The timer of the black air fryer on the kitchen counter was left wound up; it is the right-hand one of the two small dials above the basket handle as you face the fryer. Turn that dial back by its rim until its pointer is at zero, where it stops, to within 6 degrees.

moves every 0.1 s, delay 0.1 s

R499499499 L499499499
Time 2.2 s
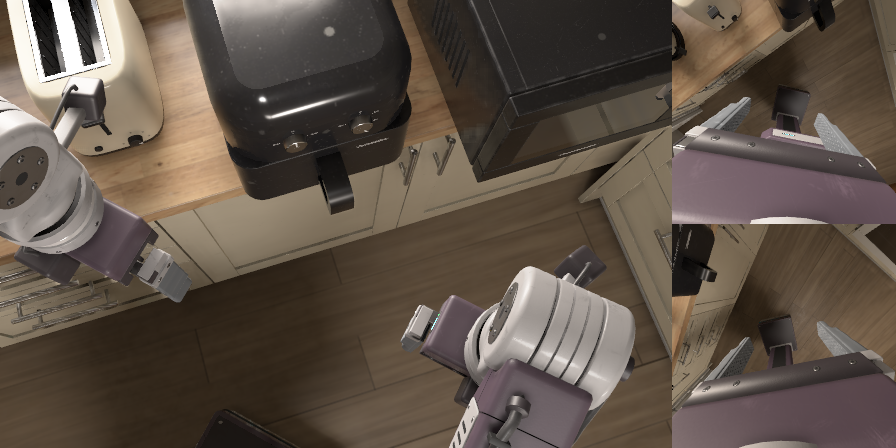C574 R530666259500600500588500453110e505624206 L449654284500600500588500453110e419617237

R498503504501502502500
R495510511503504505490
R492518520506507509500
R489524528508509512485
R488526532510510514500
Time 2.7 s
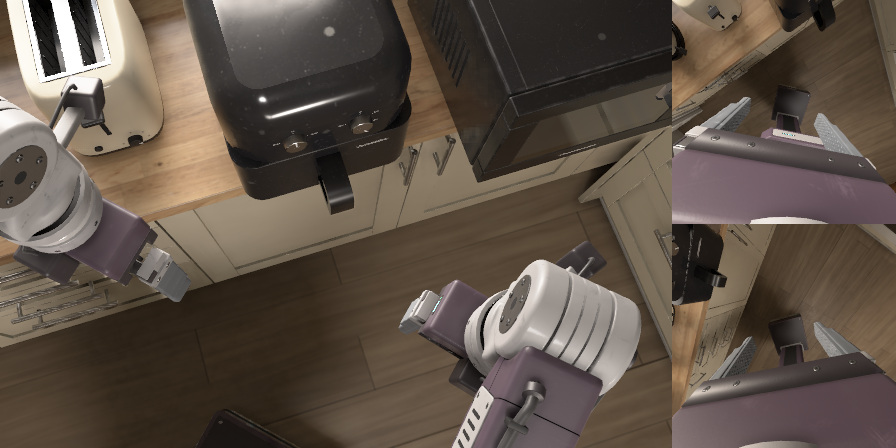C574 R527673267489599507583513445089e507625208 L449654284500600500588500453110e419618238

R488526533510511514490
R488524532510512514500
R488523531511511515489
R489521530511511515500
R490519529510512514490
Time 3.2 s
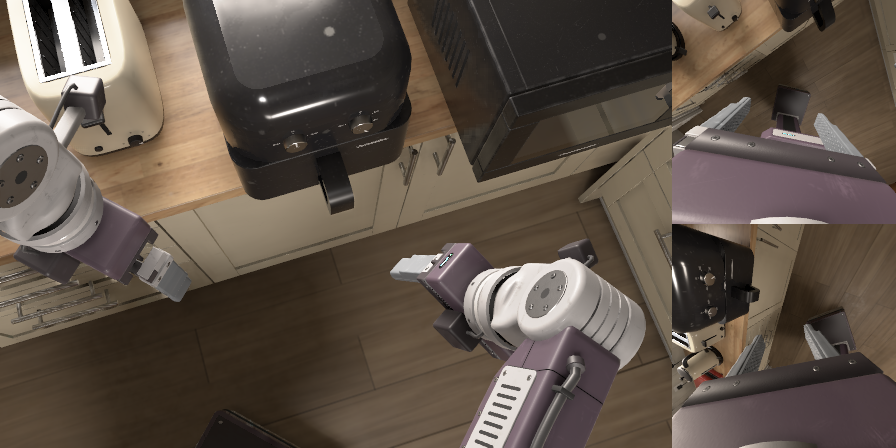C574 R521686283467590528564543436068e511628210 L449654284500600500588500453110e419617237

R490518528510512514500
R491517528511511514500
R491516527511511514500
R491515526510511515500
R492513525510512515500
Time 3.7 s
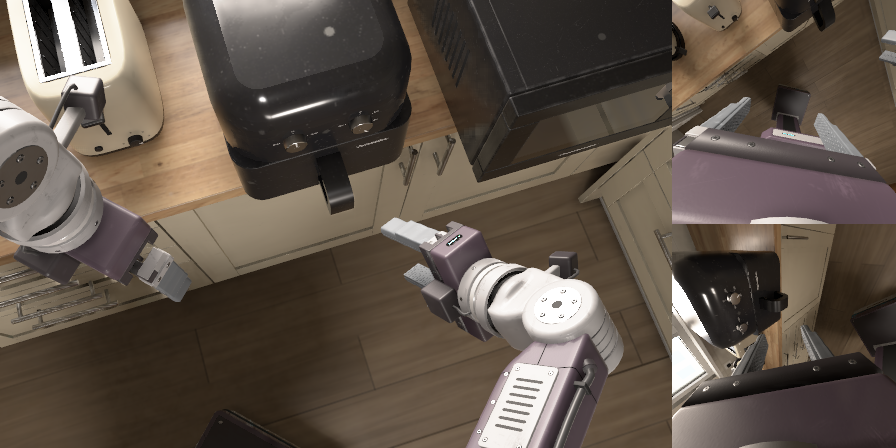C574 R517695298454574549537567435058e514630212 L449654284500600500588500453110e419617237

R492511524510512514500
R493510523510512514500
R493509522510511514500
R494508521511511514500
R495507520511512514500
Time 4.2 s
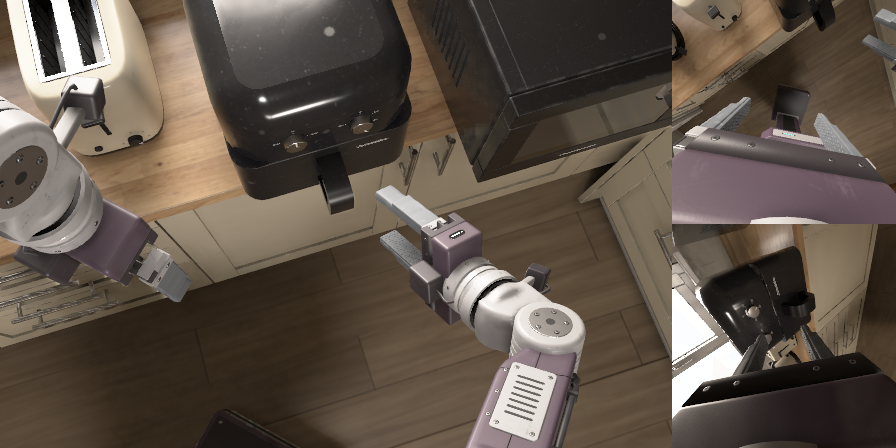C574 R513701310450551570505582444058e517635216 L449654284500600500588500453110e419617237

R496505519510512515500
R495504518510511515500
R495503517510511514500
R496502517510512514500
R497501515510512515500
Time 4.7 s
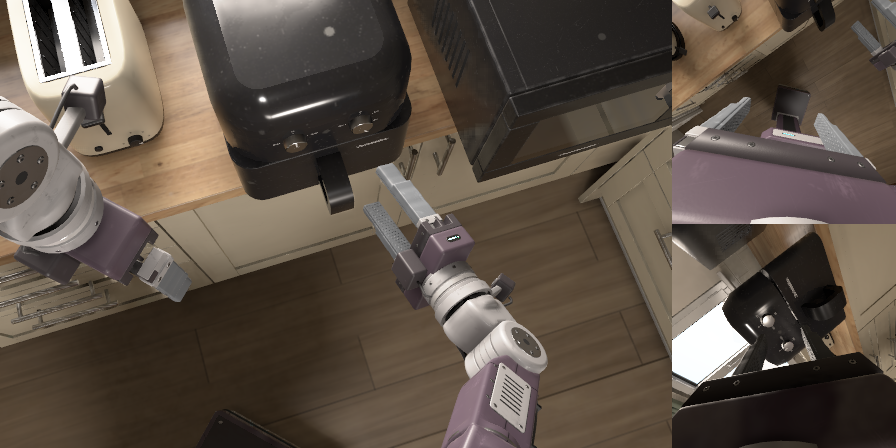C574 R511703320456525586473588460058e518641222 L449654284500600500588500453110e419617237

R498500514510511515500
R498499512509510513500
R499498510508509511500
R499497506506508509500
R499498503504506506500
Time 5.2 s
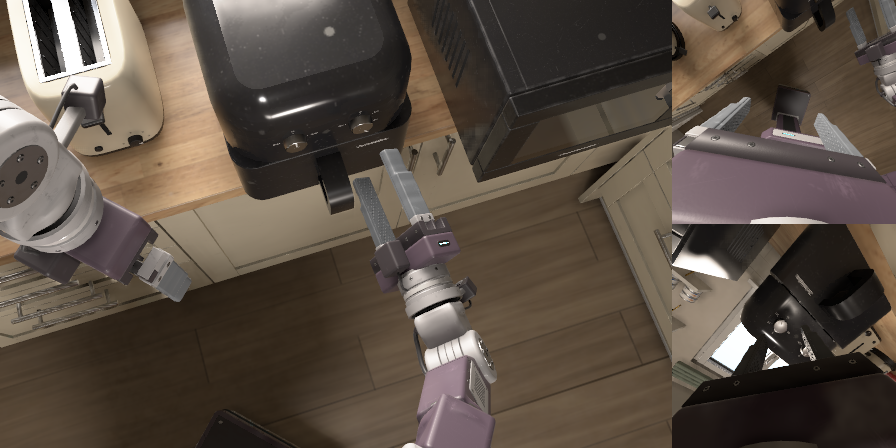C574 R511703327468504595449583480058e516649229 L449654284500600500588500453110e419617237

R499498502503503503500
R499499501502501502500
hold
hold
hold
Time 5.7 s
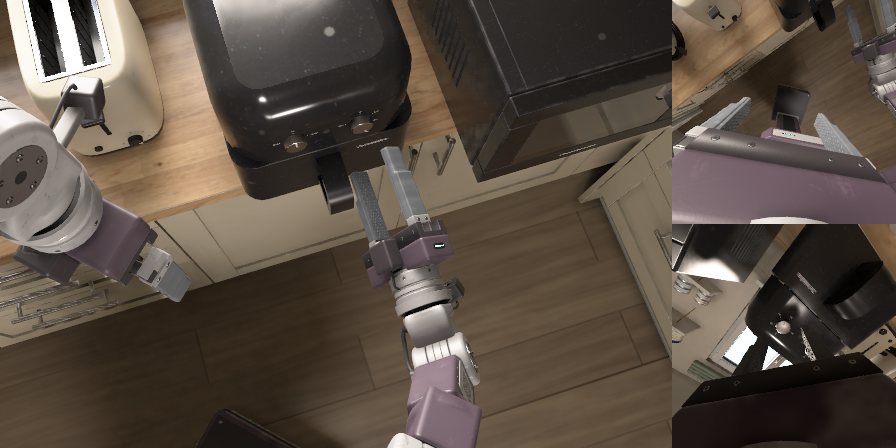C574 R511703327471500596445582483058e516650230 L449654284500600500588500453110e419617237

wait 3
R500498498
hold
R499498498
hold
hold
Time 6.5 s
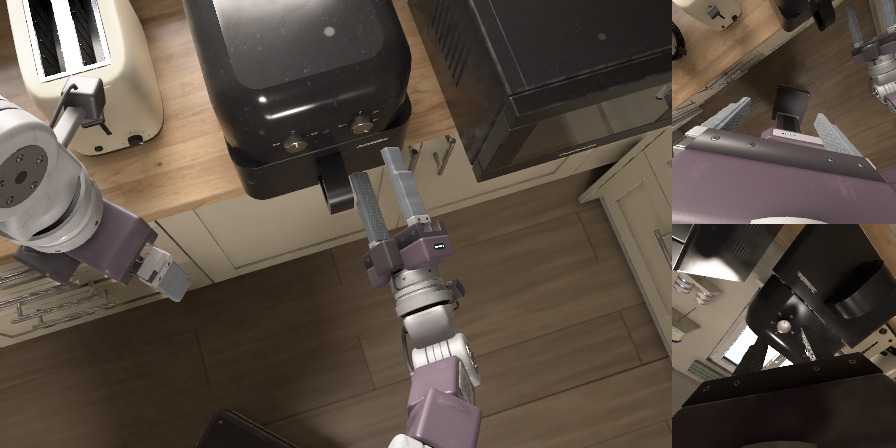C574 R511703327471500596445582483058e516650230 L449654284500600500588500453110e419617237

R499499500500500501490
R497499508498501506500
R494499516496501511500
R492499522496500513500
R492499523496500514500
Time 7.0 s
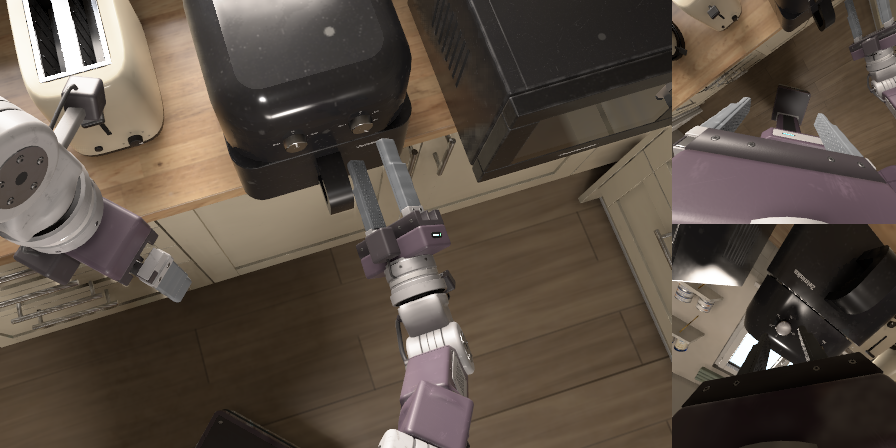C574 R509703333471500596435574481048e513652232 L449654284500600500588500453110e419617237

R493500520496501514500
R495499516496501512500
R497499509497500508500
R498499504499500504500
R499499500
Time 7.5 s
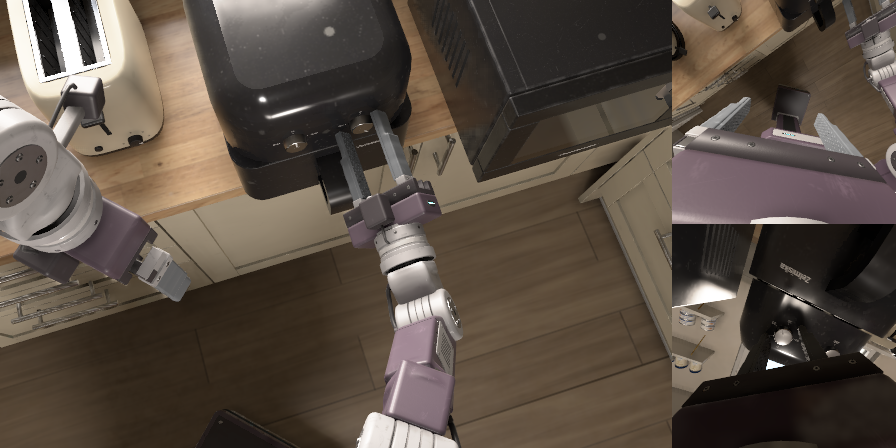C574 R507703341471500596423560477048e511656235 L449654284500600500588500453110e419617237

hold
hold
R500499499500500500479
hold
hold
hold
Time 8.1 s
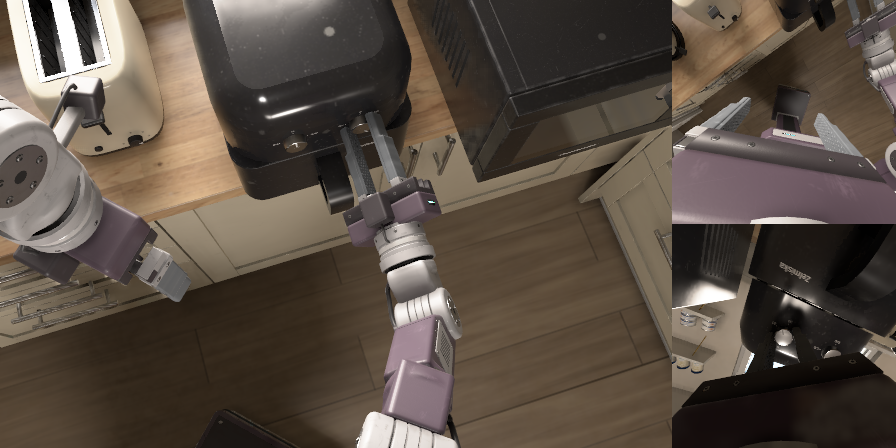C574 R507703341472500596423560477031e511656235 L449654284500600500588500453110e419617237

hold
R499500498500500500494
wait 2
R499500498504500485500
R499500498509500468500
R499500498513500455500
R499499499515500449500
R499499499516500445500
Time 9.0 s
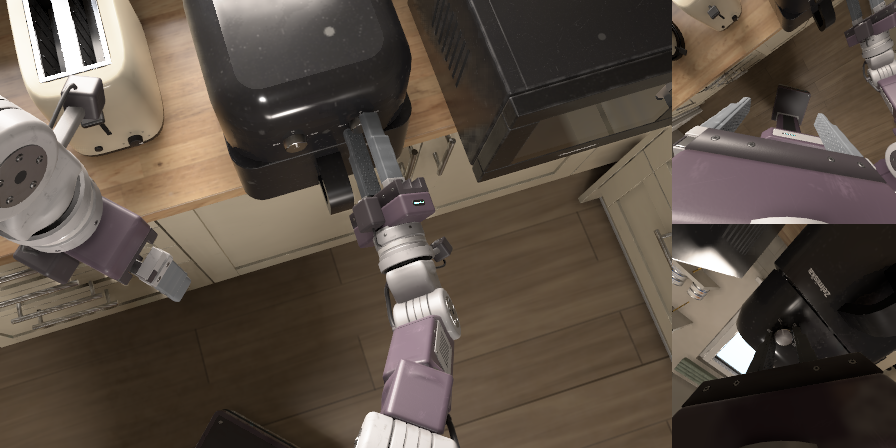C574 R507703341472500596469595491031e511655235 L449654284500600500588500453110e419617237

R500499499517499444500
R500499499517499444500
R500498499516500444500
R500498499517500445500
R499498499517500445500
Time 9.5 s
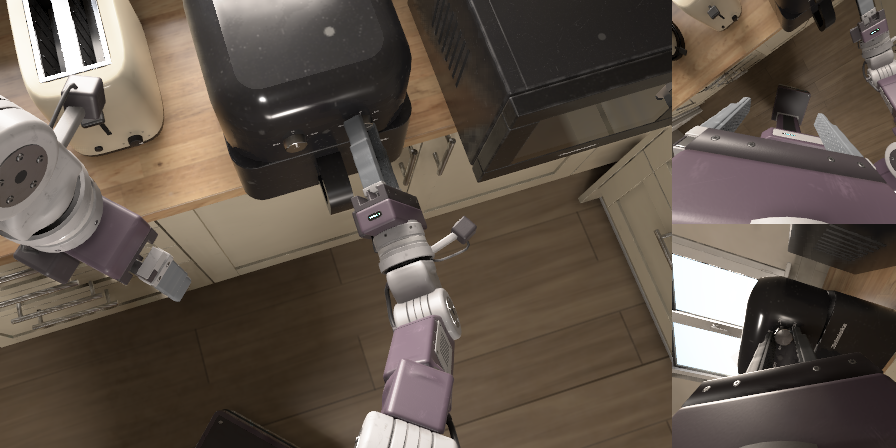C574 R507703341472500596562576518031e511656235 L449654284500600500588500453110e419617237

R499498499517500444500
R499497499516500446500
R499497498514500454500
R499497498511500465500
R498497498508500477500
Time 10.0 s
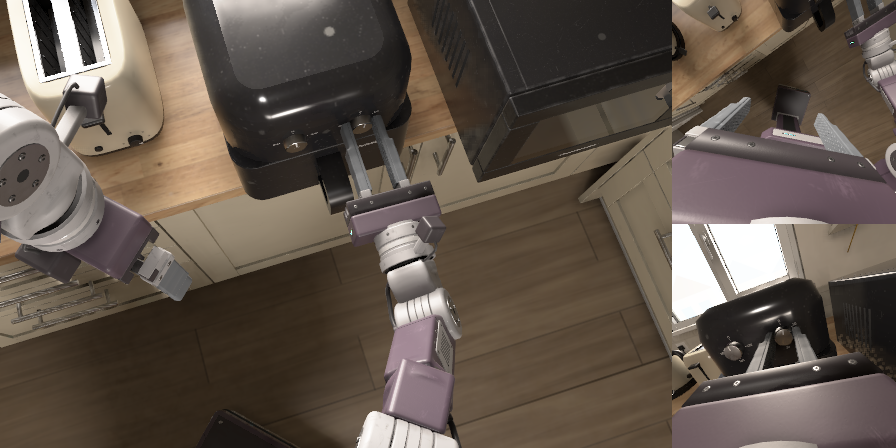C574 R507703341472501596596497528031e511655235 L449654284500600500588500453110e419617237

R498497498505500487500
hold
R498498498501499498500
hold
hold
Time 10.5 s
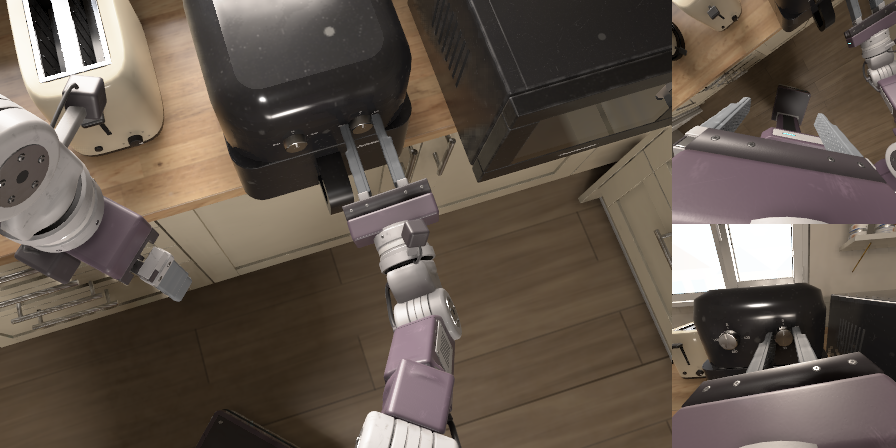C574 R507703341472501596595484528031e511655235 L449654284500600500588500453110e419617237

R498498498500500501527
hold
hold
hold
R501500498
R504500491500500502500
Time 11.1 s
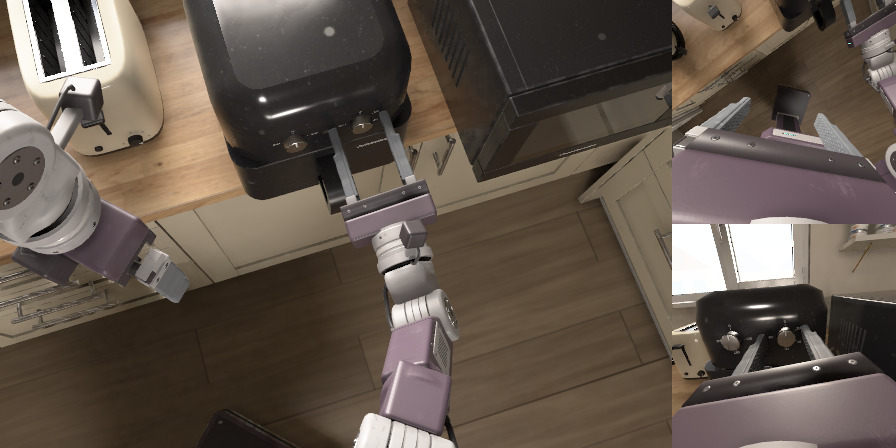C574 R506702341472500596595485528058e511655235 L448654284500600500588500453110e419617237

R506499481499500504500
R508499470498500505500
R510498464498499506500
R510498464499499506500
R509499468499499506500
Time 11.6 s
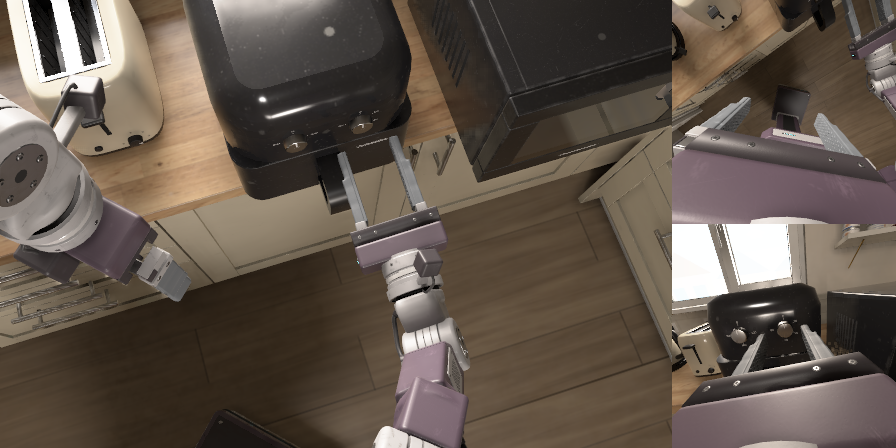C574 R510702328472501596596493528058e515649229 L449654284500600500588500453110e419617237

R506500477499500504500
R504500485499500503500
R501500492
R501499496
hold
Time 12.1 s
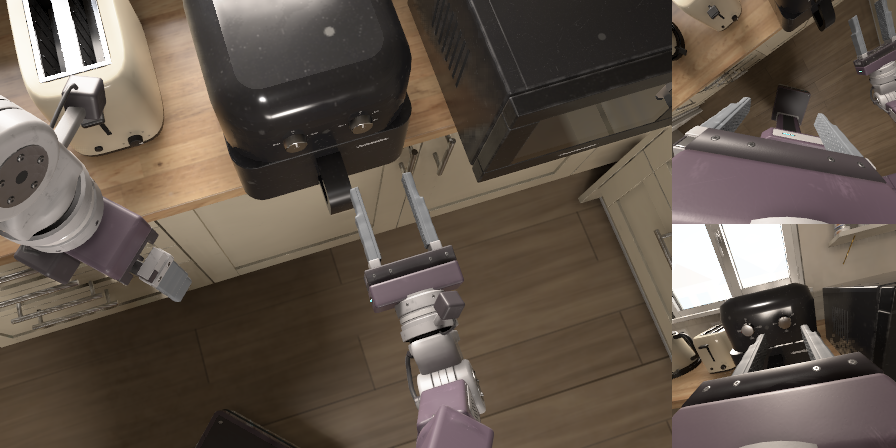C574 R513703319472500596596499528058e517647227 L449654284500600500588500453110e419618237

hold
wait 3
R499499498
hold
hold
hold
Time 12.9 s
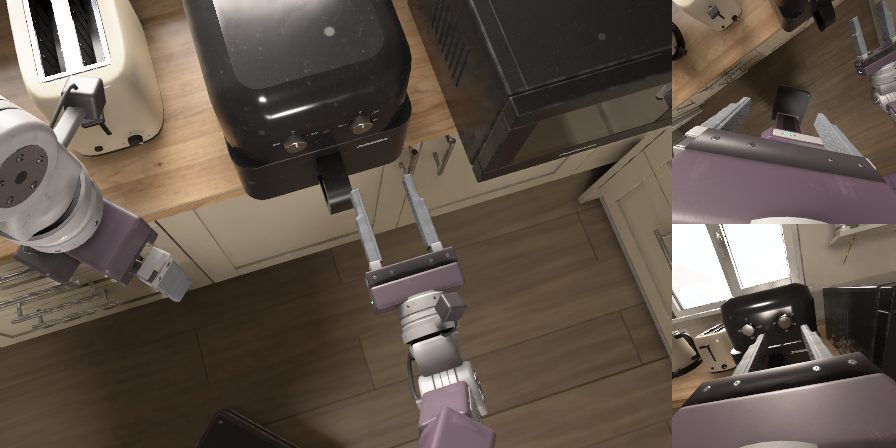C574 R513703319472500596596499528058e518646226 L449654284500600500588500453110e419617237

hold
hold
hold
hold
hold
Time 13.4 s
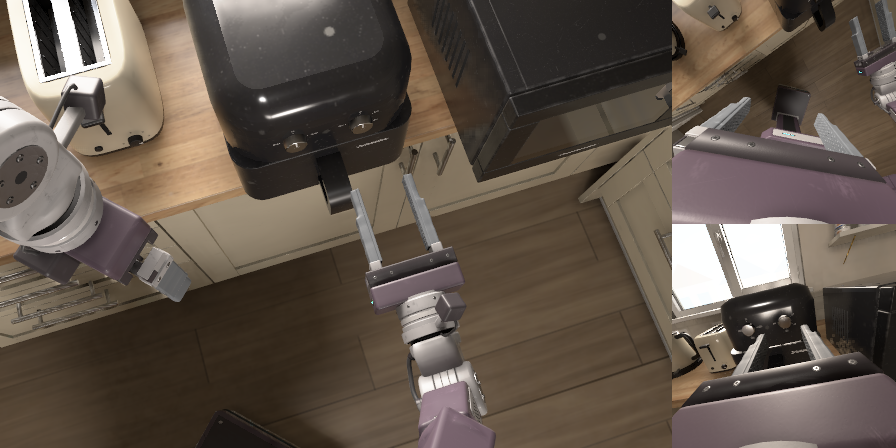C574 R513703319472500596596499528058e518646227 L449654284500600500588500453110e419617237

hold
hold
hold
hold
hold
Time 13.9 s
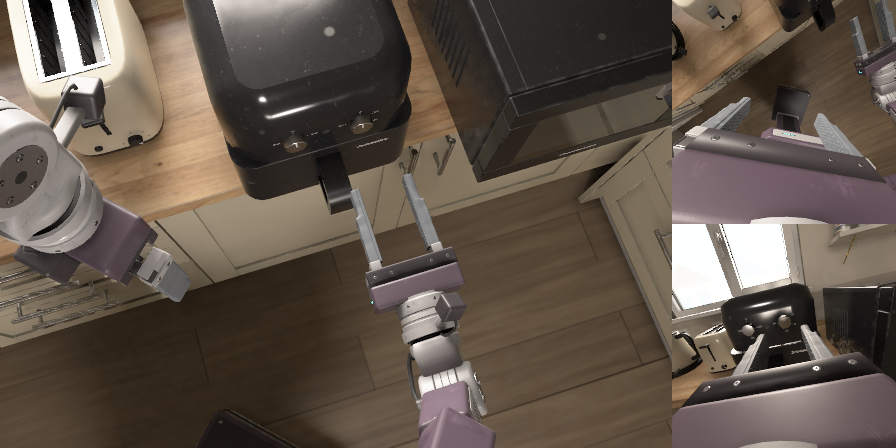C574 R513703319472500596596499528058e518646227 L449654284500600500588500453110e419617237

done
